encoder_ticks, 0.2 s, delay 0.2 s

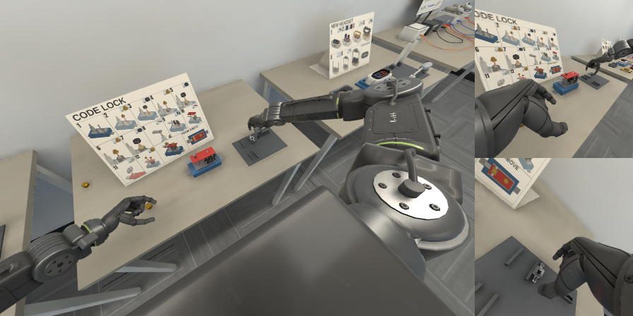R joints 77 69 -110 95 47 -30 54, 528 -379 50, 0 0 -100, 100 1 0, 35, tips 12 7 105, 13 72 105, 5 36 62, -8 33 56, -18 33 50. L joints 75 69 -115 125 72 -4 52, 374 102 124, -26 -72 -64, -94 34 0, 25, tips 13 -14 104, 13 -66 106, 5 -36 62, -9 -34 56, -18 -33 50. Torso joints 760. Base. Camera 114 -38 619, 48 -29 -83, -52 -86 0
2927,2836,800,3130,2582,1706,2667,35,12,7,105,13,72,105,5,36,62,-8,33,56,-18,33,50,2907,2831,739,3470,2869,2006,2634,25,13,-14,104,13,-66,106,5,-36,62,-9,-34,56,-18,-33,50,760,0,0,2048

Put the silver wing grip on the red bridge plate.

2888,2798,788,3099,2502,1729,2757,35,13,6,105,13,72,105,5,36,62,-8,33,56,-18,33,51,2907,2832,740,3471,2869,2005,2635,25,13,-13,104,13,-66,106,5,-36,62,-9,-34,55,-18,-33,50,759,0,0,2048
